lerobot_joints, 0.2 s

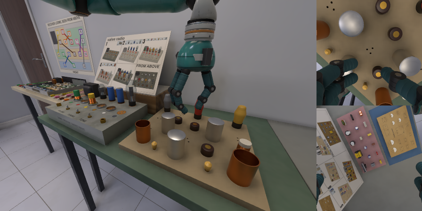R joints -26 111 70 116 -58 106 132, 297 -365 333, 0 1 -100, 0 100 1, 126, tips 0 -75 146, 12 74 147, -12 74 147. L joints 85 72 -70 117 -88 85 40, 418 225 116, 0 0 -100, 91 -41 0, 32, tips 0 25 145, 12 -24 146, -12 -24 146. Torso joints 465. Base. Head 49 23. Camera 168 70 234, 61 69 -39, 75 -66 0
{"right_j1.pos": -26.4, "right_j2.pos": 110.9, "right_j3.pos": 70.1, "right_j4.pos": 115.9, "right_j5.pos": -58.1, "right_j6.pos": 105.6, "right_j7.pos": 132.2, "right_grip.pos": 100, "right_thumb_x.pos": 0.0, "right_thumb_y.pos": -74.9, "right_thumb_z.pos": 145.6, "right_index_x.pos": 11.5, "right_index_y.pos": 73.6, "right_index_z.pos": 146.7, "right_middle_x.pos": -11.5, "right_middle_y.pos": 73.6, "right_middle_z.pos": 146.7, "left_j1.pos": 85.1, "left_j2.pos": 72.4, "left_j3.pos": -69.8, "left_j4.pos": 117.1, "left_j5.pos": -88.4, "left_j6.pos": 84.6, "left_j7.pos": 39.7, "left_grip.pos": 25, "left_thumb_x.pos": 0.0, "left_thumb_y.pos": 25.0, "left_thumb_z.pos": 145.2, "left_index_x.pos": 11.5, "left_index_y.pos": -24.0, "left_index_z.pos": 146.4, "left_middle_x.pos": -11.5, "left_middle_y.pos": -23.6, "left_middle_z.pos": 146.2, "t1.pos": 465.5, "forward.pos": 0.0, "left.pos": 0.0, "turn_left.pos": 0.0, "pan.pos": 48.7, "tilt.pos": 22.9}

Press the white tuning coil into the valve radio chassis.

{"right_j1.pos": -26.4, "right_j2.pos": 110.9, "right_j3.pos": 70.1, "right_j4.pos": 115.9, "right_j5.pos": -58.1, "right_j6.pos": 105.6, "right_j7.pos": 132.1, "right_grip.pos": 100, "right_thumb_x.pos": 0.0, "right_thumb_y.pos": -74.9, "right_thumb_z.pos": 145.6, "right_index_x.pos": 11.5, "right_index_y.pos": 73.6, "right_index_z.pos": 146.8, "right_middle_x.pos": -11.5, "right_middle_y.pos": 73.6, "right_middle_z.pos": 146.8, "left_j1.pos": 87.8, "left_j2.pos": 61.6, "left_j3.pos": -70.4, "left_j4.pos": 111.3, "left_j5.pos": -90.6, "left_j6.pos": 86.4, "left_j7.pos": 31.8, "left_grip.pos": 25, "left_thumb_x.pos": 0.0, "left_thumb_y.pos": 24.8, "left_thumb_z.pos": 145.7, "left_index_x.pos": 11.5, "left_index_y.pos": -23.6, "left_index_z.pos": 146.5, "left_middle_x.pos": -11.5, "left_middle_y.pos": -23.9, "left_middle_z.pos": 146.3, "t1.pos": 465.7, "forward.pos": 0.0, "left.pos": 0.0, "turn_left.pos": 0.0, "pan.pos": 48.7, "tilt.pos": 22.9}
